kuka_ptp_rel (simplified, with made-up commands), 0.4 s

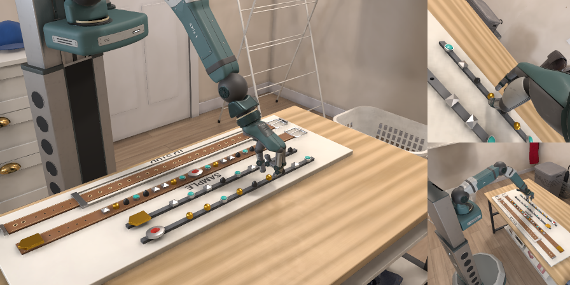R joints 7 71 72 -1 0, 746 -67 770, 1 0 -100, 99 -12 1, 12, tips 15 28 124, 15 66 125, 7 44 74. Torso joints 682. Base. Camera 1165 -978 1382, -48 74 -47, 84 55 0

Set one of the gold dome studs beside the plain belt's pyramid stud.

PTP_REL {A1 -0.04, A2 1.57, A3 -1.03, A4 -0.55, A5 0.03}
GRIP(12.7)
